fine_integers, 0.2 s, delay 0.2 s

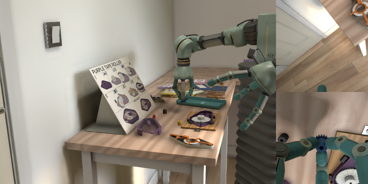R 383 -273 73, 0 0 -100, -53 85 0, 12, tips 0 -15 146, 12 7 146, -12 6 146. L 505 280 203, 57 -52 -64, -72 -69 -8, 142, tips 0 82 147, 71 -41 147, -71 -41 147. Base. Camera 1013 1015 441, -30 -93 -23, -95 31 -4
38335,-27258,7341,8600,-30178,56,1234,0,-1549,14587,1200,717,14562,-1156,605,14583,50516,27957,20297,23951,-10837,11711,14210,0,8201,14657,7107,-4103,14654,-7108,-4106,14653,0,0,0

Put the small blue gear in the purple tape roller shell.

35595,-16849,7171,13466,-28390,-41,0,0,-407,14043,-185,-171,13683,272,-209,13714,50518,28012,20280,23944,-10840,11723,14210,0,8202,14656,7110,-4105,14652,-7110,-4107,14652,9,7,2
